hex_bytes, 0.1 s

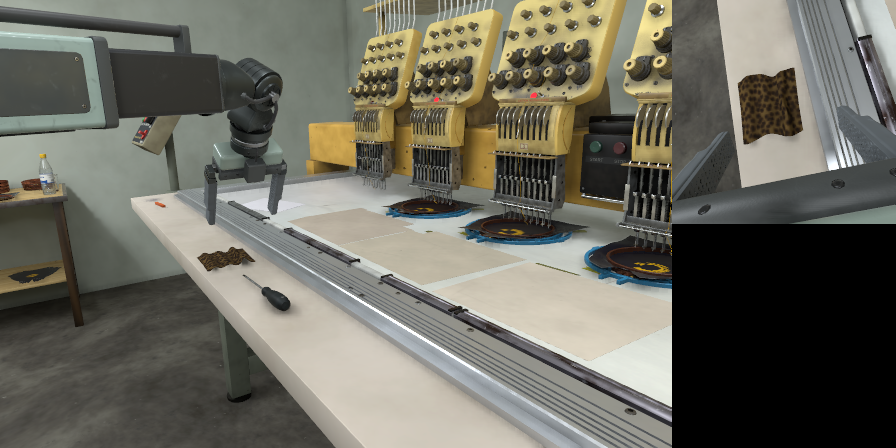R -185 189 914, -24 86 44, 87 -1 49, 110. Camera 295, -1 24 97, 100 5 0

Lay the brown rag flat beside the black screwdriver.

done
